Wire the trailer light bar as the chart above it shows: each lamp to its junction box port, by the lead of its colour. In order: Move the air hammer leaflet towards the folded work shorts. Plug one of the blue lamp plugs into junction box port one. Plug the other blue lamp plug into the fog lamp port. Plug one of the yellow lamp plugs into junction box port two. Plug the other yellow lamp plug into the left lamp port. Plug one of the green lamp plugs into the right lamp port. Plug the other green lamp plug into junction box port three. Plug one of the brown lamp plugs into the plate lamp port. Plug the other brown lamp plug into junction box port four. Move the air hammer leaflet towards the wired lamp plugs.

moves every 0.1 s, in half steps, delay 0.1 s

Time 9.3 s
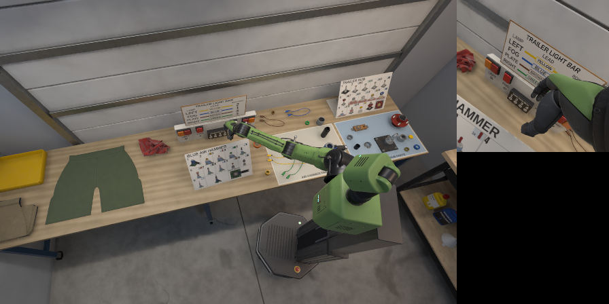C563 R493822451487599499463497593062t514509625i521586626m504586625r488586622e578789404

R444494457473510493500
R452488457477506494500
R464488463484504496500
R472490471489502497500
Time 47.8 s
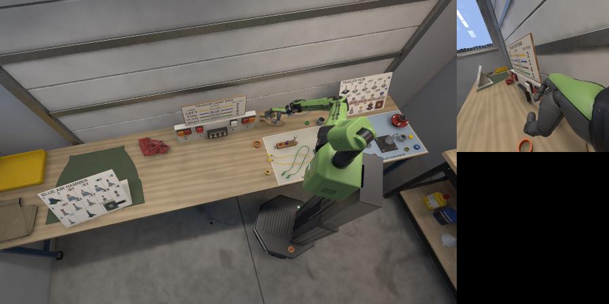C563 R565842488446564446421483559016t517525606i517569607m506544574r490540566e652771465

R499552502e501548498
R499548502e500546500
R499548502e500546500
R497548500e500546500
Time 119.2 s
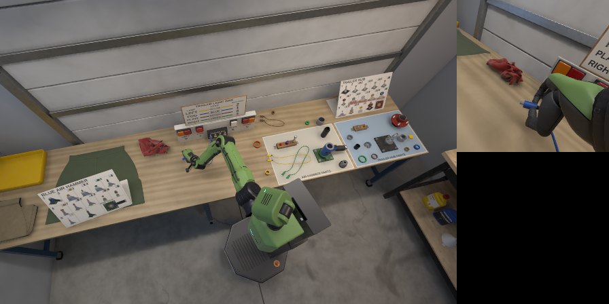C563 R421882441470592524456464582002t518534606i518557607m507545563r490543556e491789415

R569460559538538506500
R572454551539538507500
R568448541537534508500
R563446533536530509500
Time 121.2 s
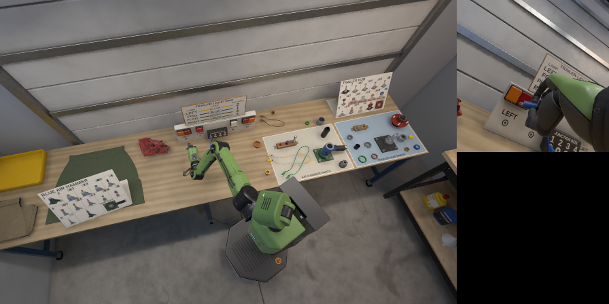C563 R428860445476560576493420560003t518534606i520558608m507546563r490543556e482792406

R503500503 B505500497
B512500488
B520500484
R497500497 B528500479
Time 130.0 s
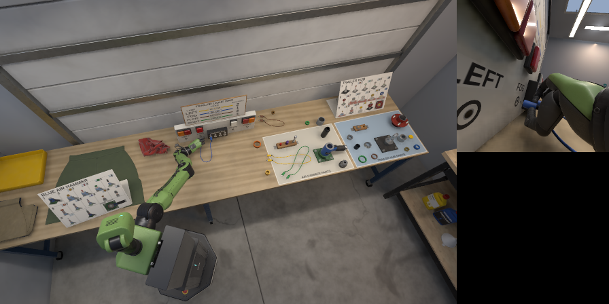C563 R448887479552559562565426516003t520534606i519558608m507546563r490543556e430832392

R497498509
R497496508499500502500t500507497i501492496
R495498509499500504500t500509496i501490495
R492500512499500504500t501511495i501488494
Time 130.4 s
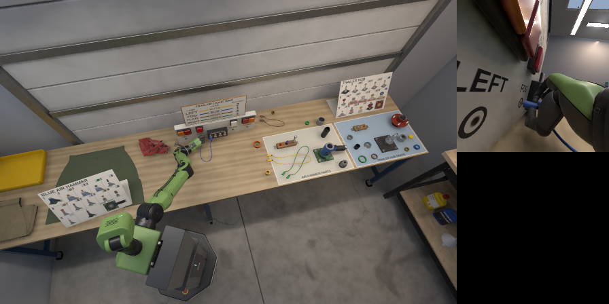C563 R448887481550560562567427517003t519534606i519558608m507546563r490543556e429832393

R491500514498500506500t502513493i502487492
R492500516500500506500t503514492i503485491
R492502518t504516492i504484490
R489502520498498506500t504516492i503483490
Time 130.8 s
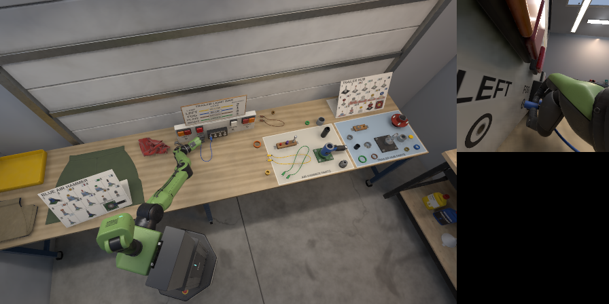C563 R447887482549562562569429516002t517534605i519558607m507546563r490543556e428833393

R487500519t503516491
hold
hold
hold
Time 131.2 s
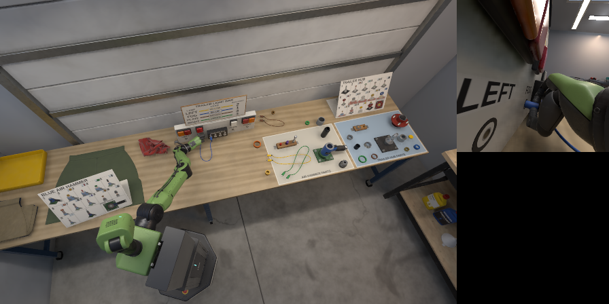C563 R447887483547563562570431517002t516535605i518558607m507546563r490543556e427833393

hold
R494502506
R497504503498498499500t503512494i503487493
R499504504498500499500t501504498i501495498
R496504505498500499500t499499500i500501500
R496502505t499497501i500501500
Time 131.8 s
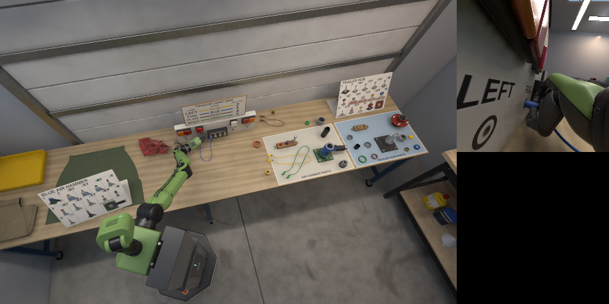C563 R447887483547563562570431517002t517535605i518558607m507546563r490543556e427833393

Rt500496501i500502500
Rt500495500i500502499
R501500498t500493500i499508499m500499505r500498504
Ri499509500m500499506r500497506
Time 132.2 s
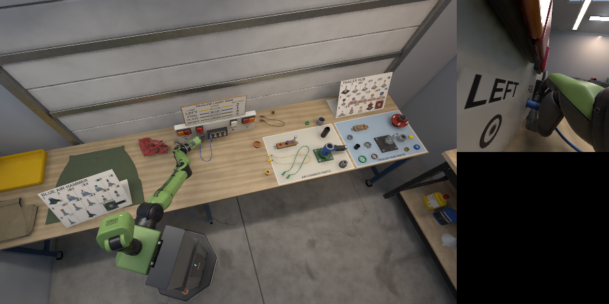C563 R446888484547563562570431517007t516532606i518562608m507546563r490543556e427833393

Rt501496501i499506500m500500506r500498508
Ri500501500m500500506
R500500500i500499500m500499505r500500504
R498500499m500499504
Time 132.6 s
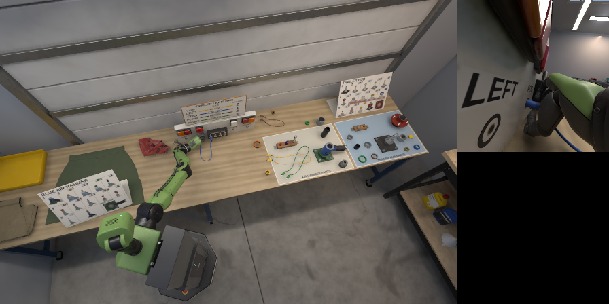C563 R446888484547563562570431517018t517525606i517570607m507545570r490540564e427833393

Rm499499504
hold
Rm499500504
hold
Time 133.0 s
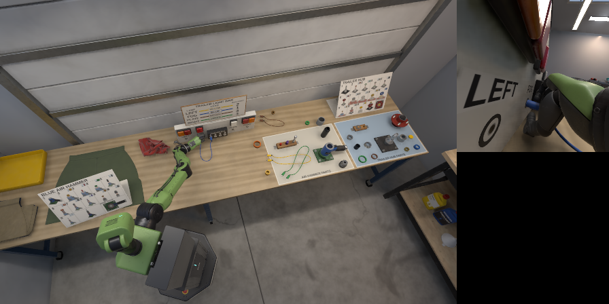C563 R446888484547563561570431517017t517525606i517569607m506543573r490540566e427833393

Rm500501503
hold
R501498498501500498500
R495492490502500494500
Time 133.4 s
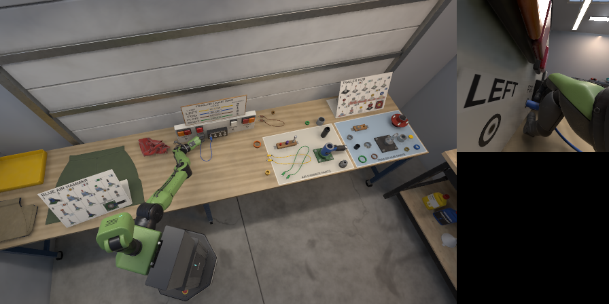C563 R446888483547563561570431517017t517525606i517569607m506543575r490540566e427833393

R490484480504500489500
R487476464504502482500m500500499
R484474448503504478500m500500498
R475476437500500475500
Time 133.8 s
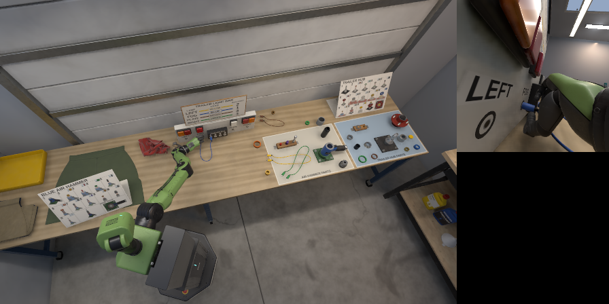C563 R444885479552558562564425516017t517525606i517569607m506544576r490540566e429831393

R461478434496496475500
R434480452496492488500
R407480475499490504500
R391478491500490513500
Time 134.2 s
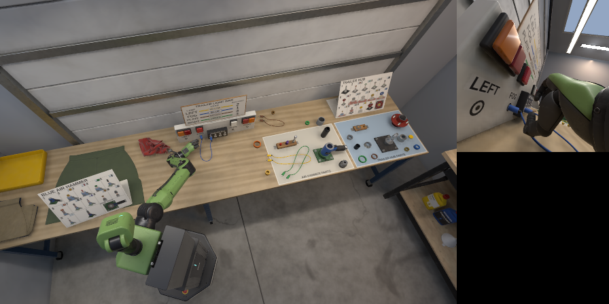C563 R436880467559551563553417518017t517525606i517569607m506544574r490540566e432827394

R389474496499488516500
R393468498501488517500
R395462498502488520500
R398460501503486522500
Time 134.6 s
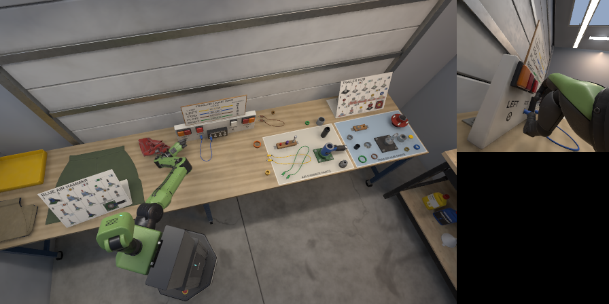C563 R413875466547557567559423523017t517525606i517569607m506544574r490540566e426825397

R401458506503484522500
R401454511502482524500
R402452515502482524500
R404450520502480526500
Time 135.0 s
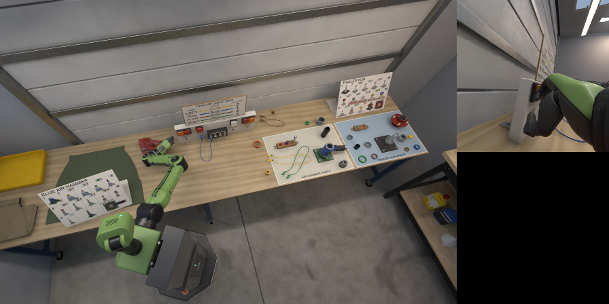C563 R391866467530562572569433529017t517525606i517569607m506544574r490540566e421823400

R406450523500476525500
R409448524500474525500
R411450525502472526500
R418452523502472524500
